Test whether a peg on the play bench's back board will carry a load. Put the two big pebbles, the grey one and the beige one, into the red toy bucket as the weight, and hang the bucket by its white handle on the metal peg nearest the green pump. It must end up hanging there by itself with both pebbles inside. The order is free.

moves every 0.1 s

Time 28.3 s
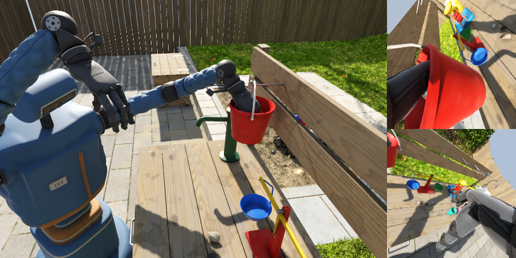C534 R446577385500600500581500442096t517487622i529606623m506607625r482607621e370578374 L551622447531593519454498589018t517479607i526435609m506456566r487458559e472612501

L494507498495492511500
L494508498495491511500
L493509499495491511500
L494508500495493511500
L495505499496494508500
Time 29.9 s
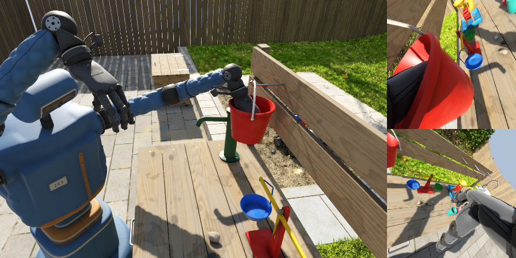C534 R446577385500600500581500442096t517487622i529606623m506607625r482607621e370578374 L547629446505599511440494580018t517479607i526435609m506456566r487458559e473613496

hold
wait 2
Li500502499m500500501
Li500501500m500500501
Lt500501500i500499500m500500499
Lt500502500i500498500m500500499
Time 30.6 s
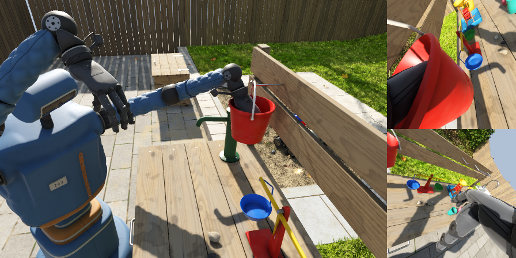C534 R446577385500600500581500442096t517487622i529606623m506607625r482607621e370578374 L547629446505599511440494580018t517480607i526435609m506456567r487458559e473613496

Lt500503500i500498500
Lt500504500i501492500m500500503r500501502
Li501492500m500501504r500501503
Li501492500
L498497500500501499500m500500502r500500502
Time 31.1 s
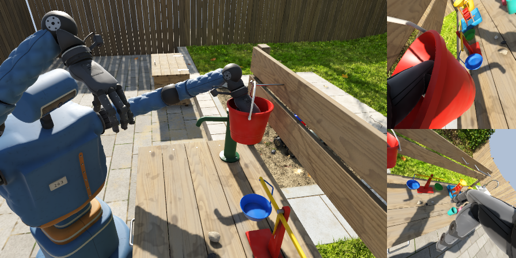C534 R446577385500600500581500442096t517487622i529606624m506607625r482607621e370578374 L547629446505599511440494580022t518480607i526428609m506456570r487459562e473613496

L499494501502503496500t500505501i501495500
L500491501503505492500t499506501i500495500
L500488501505508488500t499507501
L501486501506510487500
L502486501506510486500t499507500m500500503r500501503
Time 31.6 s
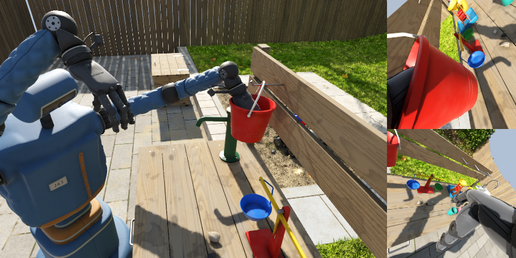C534 R446577385500600500581500442096t517487622i529606623m506607625r482607621e370578374 L549624447522596517449497586023t518481608i526427609m506456571r487459563e473613499

L503486501506510486500t499503500i500499500m500500504r500501504e498497506
L502486502506510487500t500500499i500502499m500500502r500500502
L502486502505510487500t500498499i500505498m500500497r500500497
L502487501506510486500t499501500i500499500m500500499r500500499
L503488501506510486500t499501500i500497501m500500502r500500502
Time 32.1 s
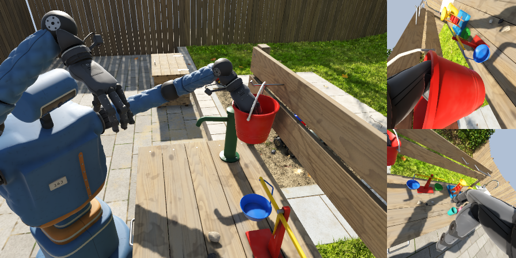C534 R446577385500600500581500442096t517487622i529606623m506607625r482607621e370578374 L553617448550584520466498594021t518480607i526430607m506456571r487460564e472612504

L503488502506510486500r500500503
L502488502506510486500
L502487502506510487500
L501487502505509488500
L496484502504507490500
